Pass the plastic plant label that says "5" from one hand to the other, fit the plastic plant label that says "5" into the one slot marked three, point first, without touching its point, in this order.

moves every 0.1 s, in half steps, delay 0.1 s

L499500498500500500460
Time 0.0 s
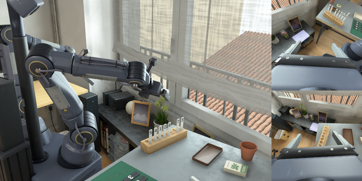C520 R520599508534562571587509451110e423550461 L448614594574561472471492405110e346548567

L513502488499504496460
R498498499 L536506472496508493460
L560510455493514488500
R499500498500500500460 L575510441491518484460
R499506496497504503460 L582512437491518482460
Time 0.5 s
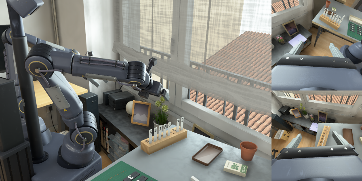C520 R519599508534562571587509451096e423550461 L459616586575554463461490408079e354549573

R494516491491508506460 L585514432491520482460
R489524489484512510460 L587514431490520480470
R486530485480514511460 L584512434490518480500
R483534482477518514460 L586512434489520480500
R480536480477518514473 L584512434489520480500
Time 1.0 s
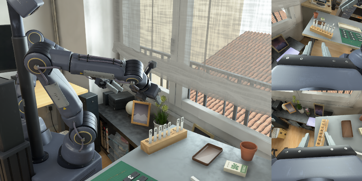C520 R517607504535575556579509439039e419549467 L483620568574537444443491418034e374557587

R482536480475518515500 L583512432490520480500
R482536480475520515500 L583512432491520482500
R480538480476520517500 L585512432490520480500
R480536480477518516500 L584510434490518480500
R483540484479516514500 L579510438491518482500
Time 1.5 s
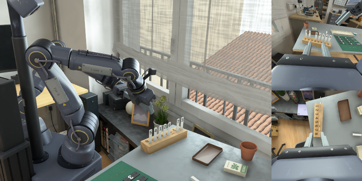C520 R512617499531590532566504425026e418548478 L507624550567518428428495431034e399574595

R488546487482514511500 L569510442491516484500
R497546495488510507500 L556508454492514486500
R502538501 L541506466495510489500
R503524503 L522502482
L506498492
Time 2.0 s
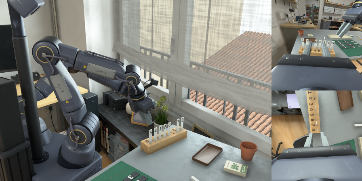C520 R512628498527594521560500420026e422546482 L521626540560508420420500440034e415587592

L499498498499500498500
hold
hold
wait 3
L496496499
R496498499
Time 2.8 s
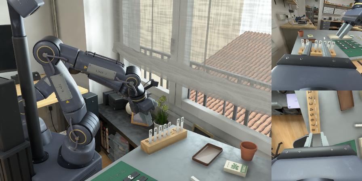C520 R512628498527594521560500420026e422546482 L521626539560507420420500440034e416587592

L496496499
hold
hold
R500500500
R503514503
R508532506
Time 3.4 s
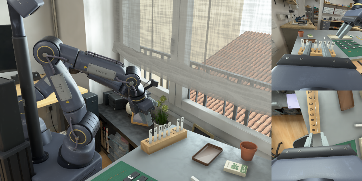C520 R512629499527594521560500420026e423546481 L521626539560507420420500440034e415587593

R511544510
R513544509
R508536508500500500500
R506526507
R502514501
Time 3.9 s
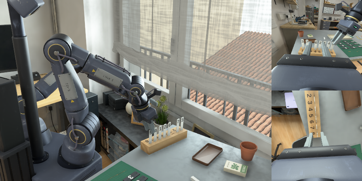C520 R516640501527594521560500420026e433544480 L521626539560507420420500440034e415587593

hold
hold
R496498501500500500474
hold
hold
hold
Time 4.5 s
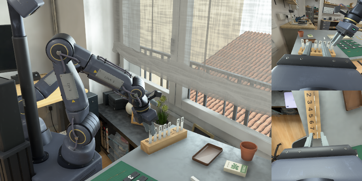C520 R516641501527594521560500420012e434544480 L521626539560507420420500440034e415587593

hold
hold
hold
hold
R498482499
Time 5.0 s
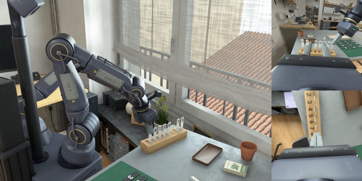C520 R516640501527594521560500420000e434544480 L521626539560507420420500440034e415587593

R498464499
R496442501
R497424505
R499410519
R507408533 L499498498
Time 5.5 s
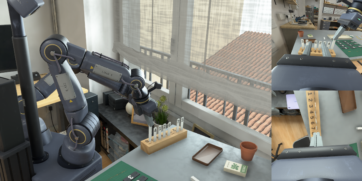C520 R516627502527594521560500420000e425545482 L521626539560507420420500440034e415587593

R534434549 L510492485
R562462562 L521486470
R572482561 L528484459
R568488554 L528484457
R550492540501500498500 L522486465498500501500
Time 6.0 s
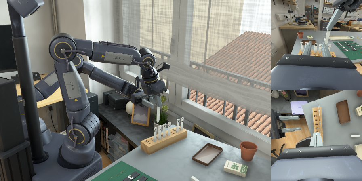C520 R529614517526594520560500420000e442543481 L526623533560507420420500440034e420588587

R533494529 L515488477
R517494516 L507492486500500500500
hold
hold
L496498501
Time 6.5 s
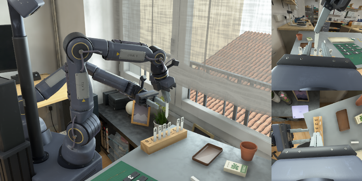C520 R535613522527594521560500420000e448543480 L529621528560507420420500440034e422588585

hold
hold
L513500478
L530502459
L531504454
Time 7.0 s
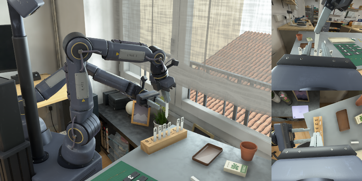C520 R535613522527594521560500420000e448543480 L532622526560507420420500440034e423588584

L522502467
L509498481
hold
hold
L498498501501500498466
hold
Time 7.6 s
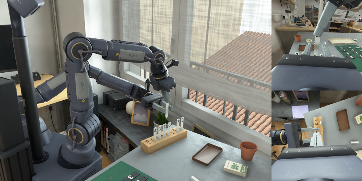C520 R535613522527594521560500420000e448543480 L536622520560507420420500440034e428592578

L498498499500500500500
hold
hold
hold
hold
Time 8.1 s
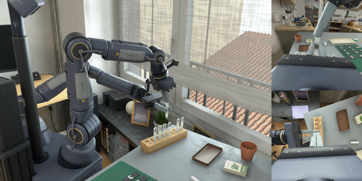C520 R535613522527594521560500420000e448543480 L536622520560507420420500440015e428592578

hold
R498498499500500500514
hold
hold
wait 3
R493482496
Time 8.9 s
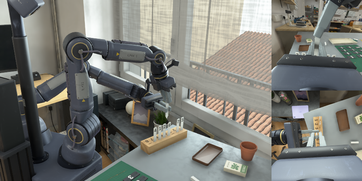C520 R536613522527594521560500420014e448543480 L536622520560507420420500440015e428592578

R483456490
R489452474500500500512 L507500502
R512476451 L529504507
R536508434 L539518506
R547534429 L531534498
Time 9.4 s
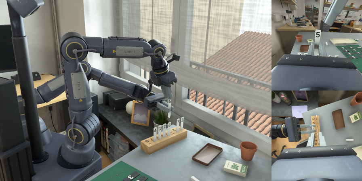C520 R538607512527594521560500420018e447543480 L542624521559507420420500441015e432596575

R549546429 L517542495500498500500
R548548433 L507542494
R542542441 L501542496
R533532452 L498542499
R520520468 L496538499
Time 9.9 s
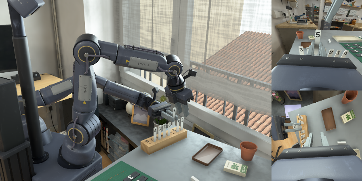C520 R551619496527594521560501420026e459544476 L545636520560507420420500440015e436605574

R508508485 L496534501
L498522501
hold
hold
R498498499
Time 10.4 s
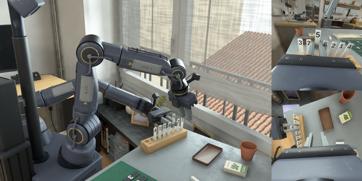C520 R552620494527594521560500420026e460545475 L545641520560507420420500440015e437608574

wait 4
L496498499
L496500499
L498500499
L498500499
L498502499
L498504499
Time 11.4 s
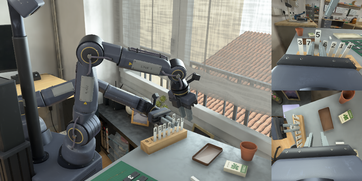C520 R552620494527594521560500420026e460545475 L545642520560507420420500440015e437609574

L496506499
L496508499
L498508501
L498508499
L498508499
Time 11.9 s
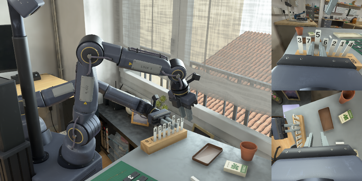C520 R552620494527594521560500420026e460545475 L545644520560507420420500440015e437610574

L498508501
L498506501
L496508499
L496508499
L498508499
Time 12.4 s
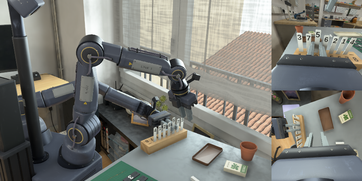C520 R552620494527594521560500420026e460545475 L545647520560507420420500440015e437612574

L498508499
L498508499
L498508501
L498508501
L496506499
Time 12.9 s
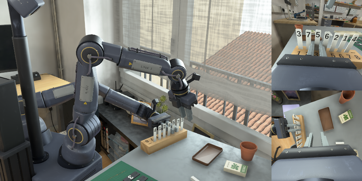C520 R552620494527594521560500420026e460545475 L545650520560507420420500440015e438614574

hold
hold
L498502499501500502510
L498502499501500502504
hold
hold
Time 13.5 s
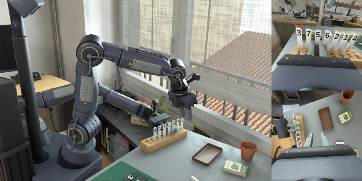C520 R552620494527594521560500420026e461545475 L545650520560507420420500440019e438614574

L496500501
L489498511
L480496524
L469492539
L462492550500500500540
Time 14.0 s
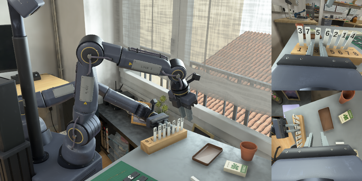C520 R552620494527594521560500420026e460545475 L541650525560507421420500440019e435612579

L455494558500500500540e472474543
L452494559500502500540
L456492553500502500540
L467494540500500500531
L481496522
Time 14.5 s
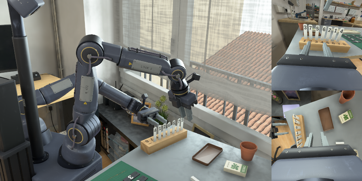C520 R552620494527594521560500420026e461545475 L530649539560507421420499439057e427605590

L493498506
hold
hold
hold
hold
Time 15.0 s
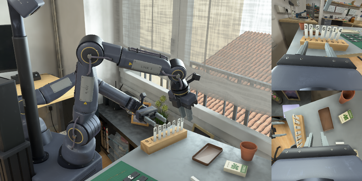C520 R552620494527594521560500420026e461545475 L530649540560507420420499440060e426605591

hold
hold
hold
hold
hold
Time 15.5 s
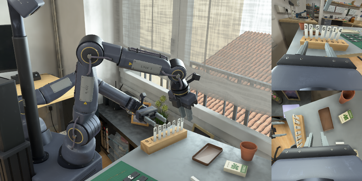C520 R552620494527594521560500420026e461545475 L530649540560507420420499440060e426605591

done
